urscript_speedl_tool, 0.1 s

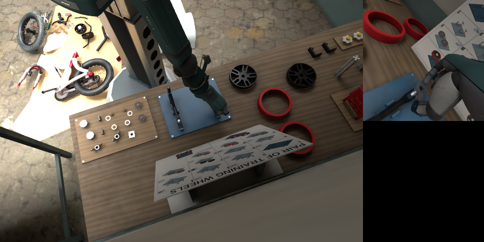R 73 774 329, 7 100 6, 69 0 -72, 10, tips 17 29 107, 18 63 108, 6 44 67. Base. Camera 825, -7 94 34, 100 7 0

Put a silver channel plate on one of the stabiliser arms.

speedl(in_tool([-0.001, -0.004, 0.011, -0.04, 0.26, 0.26]), a=5)
rq_move(238)
set_thumb([0.000, 0.000, 0.000])
set_index([0.000, 0.000, 0.000])
set_middle([0.000, 0.000, 0.000])
set_base([0.000, 0.000, 0.00])
